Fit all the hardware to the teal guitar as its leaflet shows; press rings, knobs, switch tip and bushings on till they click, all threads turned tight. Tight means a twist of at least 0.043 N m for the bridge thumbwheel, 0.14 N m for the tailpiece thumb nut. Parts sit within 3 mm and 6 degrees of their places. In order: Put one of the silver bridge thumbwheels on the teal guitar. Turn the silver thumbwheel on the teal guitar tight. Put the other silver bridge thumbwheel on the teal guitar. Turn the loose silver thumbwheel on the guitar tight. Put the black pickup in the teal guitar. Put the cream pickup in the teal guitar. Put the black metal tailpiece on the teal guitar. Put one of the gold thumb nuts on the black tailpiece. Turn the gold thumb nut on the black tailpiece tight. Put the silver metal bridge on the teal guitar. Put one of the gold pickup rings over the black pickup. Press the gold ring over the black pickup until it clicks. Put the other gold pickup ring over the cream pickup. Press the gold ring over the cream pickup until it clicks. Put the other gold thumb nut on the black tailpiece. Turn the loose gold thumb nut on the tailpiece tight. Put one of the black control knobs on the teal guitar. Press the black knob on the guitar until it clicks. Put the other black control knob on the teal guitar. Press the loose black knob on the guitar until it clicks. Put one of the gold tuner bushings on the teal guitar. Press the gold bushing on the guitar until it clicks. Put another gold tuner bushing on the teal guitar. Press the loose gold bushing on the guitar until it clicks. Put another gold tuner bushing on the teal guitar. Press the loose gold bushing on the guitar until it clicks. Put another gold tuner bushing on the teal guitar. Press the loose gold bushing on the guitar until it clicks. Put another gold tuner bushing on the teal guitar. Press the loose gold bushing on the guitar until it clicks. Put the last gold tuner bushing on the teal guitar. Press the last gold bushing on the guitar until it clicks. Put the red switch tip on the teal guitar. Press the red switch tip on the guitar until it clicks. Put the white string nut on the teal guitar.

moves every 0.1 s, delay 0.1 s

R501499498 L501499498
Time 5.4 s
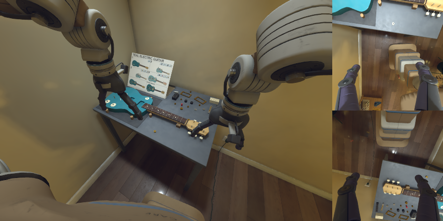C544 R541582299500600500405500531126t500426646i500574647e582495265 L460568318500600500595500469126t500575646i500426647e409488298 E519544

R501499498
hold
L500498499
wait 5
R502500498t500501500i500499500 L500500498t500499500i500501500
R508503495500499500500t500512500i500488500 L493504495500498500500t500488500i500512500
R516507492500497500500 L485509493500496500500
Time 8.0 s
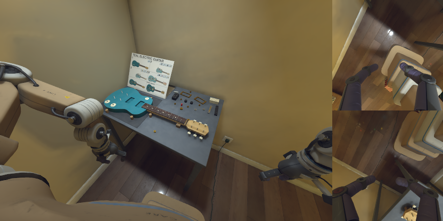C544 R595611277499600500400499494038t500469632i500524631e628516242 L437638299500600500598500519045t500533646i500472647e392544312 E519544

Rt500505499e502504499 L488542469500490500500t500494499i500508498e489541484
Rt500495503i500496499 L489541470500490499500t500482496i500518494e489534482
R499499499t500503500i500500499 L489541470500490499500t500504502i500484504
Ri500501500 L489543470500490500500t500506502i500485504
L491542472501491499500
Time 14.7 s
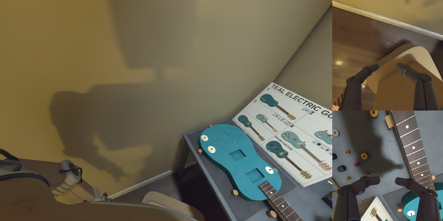C544 R641625242500600500401500513031t500476630i500523631e638541191 L424728262500600500578500563040t500528646i500472647e410604275 E519544

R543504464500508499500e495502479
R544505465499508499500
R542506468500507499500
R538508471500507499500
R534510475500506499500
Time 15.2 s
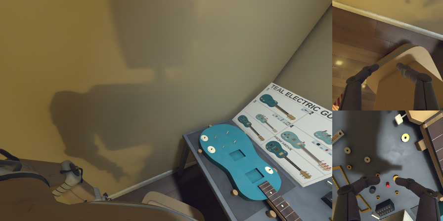C544 R664630224499600500404499526031t500476630i500523631e635542184 L423728262500600500578500563040t500528646i500472647e411604275 E519544

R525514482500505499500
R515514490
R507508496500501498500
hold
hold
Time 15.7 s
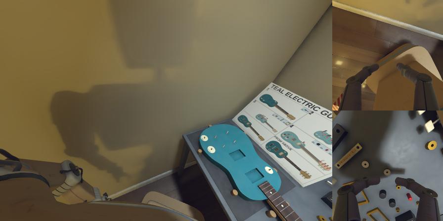C544 R674636217500600500405500532031t500476630i500523631e636542187 L423728262500600500578500563040t500528646i500472647e410604275 E519544

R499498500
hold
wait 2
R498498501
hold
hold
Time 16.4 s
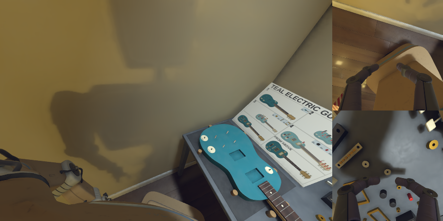C544 R674636217500600500405500532031t500476630i500523631e636542187 L423728262500600500578500563040t500528646i500472647e410604275 E519544

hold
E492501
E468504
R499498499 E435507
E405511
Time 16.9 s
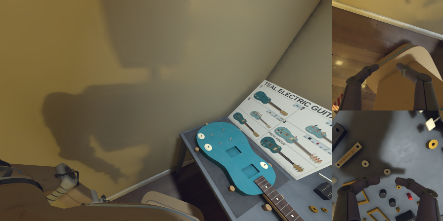C545 R674636237500600500402500521031t500476630i500523631e640542203 L420728254500600500570500571040t500528646i500472647e406604265 E512545

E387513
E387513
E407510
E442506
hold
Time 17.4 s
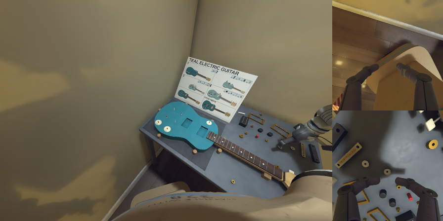C548 R647635323500600500405500470031t500476630i500523631e635540277 L419727211500600500525500597040t500528646i500472647e401603214 E482548

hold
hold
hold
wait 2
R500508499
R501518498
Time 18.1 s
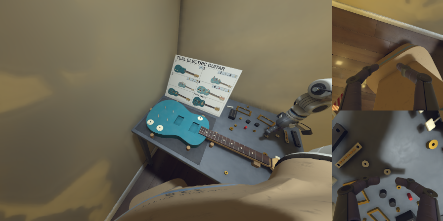C548 R643635329500600500406500466031t500476630i500523631e633540283 L420727208500600500521500598040t500528646i500472647e402603210 E480549

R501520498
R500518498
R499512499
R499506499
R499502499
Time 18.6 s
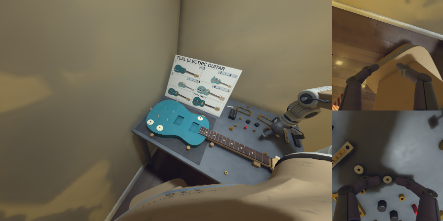C548 R644645329500600500406500466031t500476630i500523630e631541287 L420727208500600500521500598040t500528646i500472647e402603210 E480549

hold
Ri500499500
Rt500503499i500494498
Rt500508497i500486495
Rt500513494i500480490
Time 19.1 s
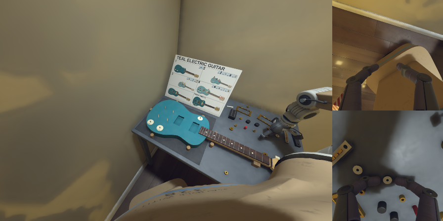C548 R644645329500600500406500466023t500479628i500518628e631541287 L420727209500600500521500598040t500528646i500472647e402603210 E480549

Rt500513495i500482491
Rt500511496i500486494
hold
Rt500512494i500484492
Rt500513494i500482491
